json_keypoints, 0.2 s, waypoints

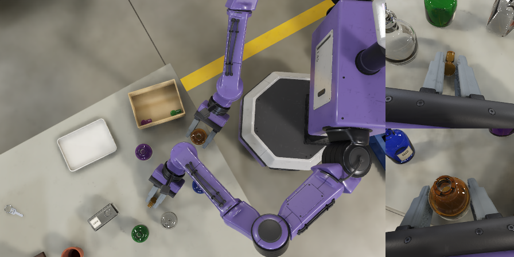R 469 199 25, 41 71 -57, 87 -50 -1, 54. L 596 408 18, 43 70 -57, 85 -53 0, 21. Camera 470 323 1265, 1 -12 -99, -100 -8 -1
{"right": {"points": [420.6, 113.3, 93.4, 437.4, 217.1, 24.7, 501.6, 180.0, 24.3]}, "left": {"points": [544.0, 324.5, 86.9, 613.2, 397.6, 18.4, 578.8, 418.9, 18.3]}}

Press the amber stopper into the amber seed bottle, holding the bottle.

{"right": {"points": [420.6, 113.4, 93.2, 441.8, 214.7, 24.5, 497.3, 182.6, 24.2]}, "left": {"points": [541.4, 323.3, 114.9, 602.1, 399.2, 43.8, 584.8, 409.7, 43.1]}}
